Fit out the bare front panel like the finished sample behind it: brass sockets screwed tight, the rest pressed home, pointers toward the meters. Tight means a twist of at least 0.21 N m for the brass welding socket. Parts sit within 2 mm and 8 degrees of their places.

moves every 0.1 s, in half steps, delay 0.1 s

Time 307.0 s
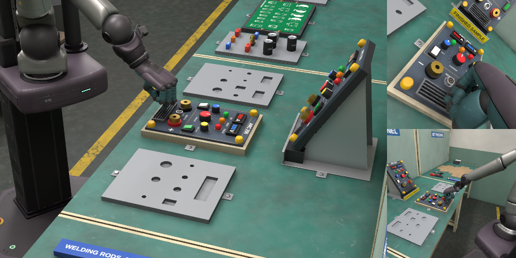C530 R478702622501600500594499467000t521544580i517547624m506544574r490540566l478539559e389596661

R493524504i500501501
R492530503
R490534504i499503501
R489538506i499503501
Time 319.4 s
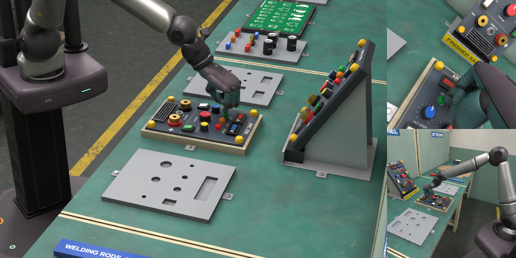C530 R518701617501600500594499467000t521544580i518546624m506544574r490540566l478539559e416607647

R489534503i499502501
R487540502i499503501
R486544503i499504501
R486548503i499504501
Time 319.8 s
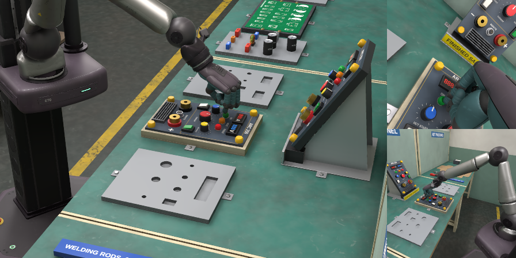C530 R518701617502600499594498467000t521544580i518544623m506544574r490540566l478539559e417607647

R486550503i499504501
Ri499504501
hold
Ri499505502
Ri499506502
hold
R486544503i498507502
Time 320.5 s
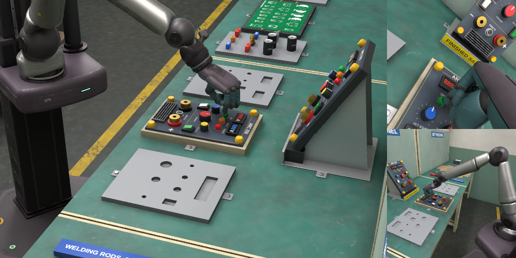C530 R518701617503600499594497467000t521543581i518543623m506544574r490540566l478539559e417607647

R489522503i498508503
R493500502
R493490496i498508503
R493486487i498509503
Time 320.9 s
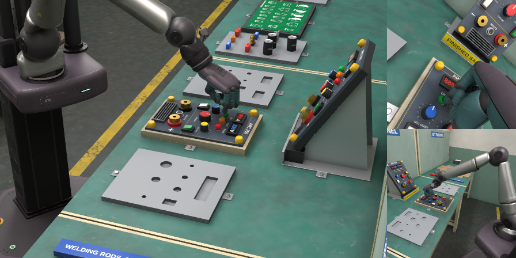C530 R518701617501600500594499467000t521544580i517547624m506544574r490540566l478539559e416607647

R488486469i498509502
R482488458i499505501
R482494458i500497499
R485500466i501496499
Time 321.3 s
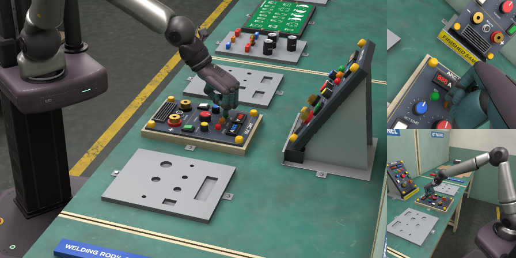C530 R516700613500600500594500467000t521544580i517552626m506544574r490540566l478539559e415607645

R491508480
R494514492
R494516497
R494518500
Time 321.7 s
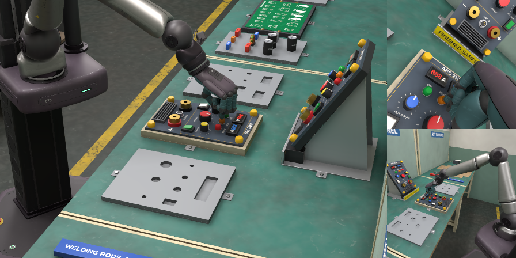C530 R515701609500600500594500467000t521544580i518547624m506544574r490540566l478539559e414608643

R492524500
R490528502
R487534502i499502501
R487540502
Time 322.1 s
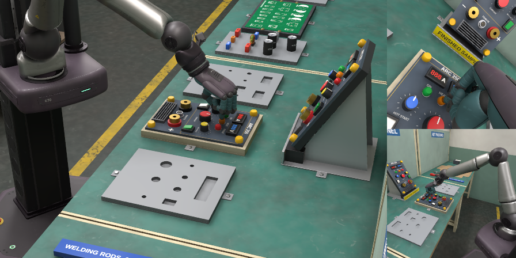C530 R515701609502600499594498467000t521544580i518546624m506544574r490540566l478539559e414608642

R486546503i499503501
R484550502
hold
hold
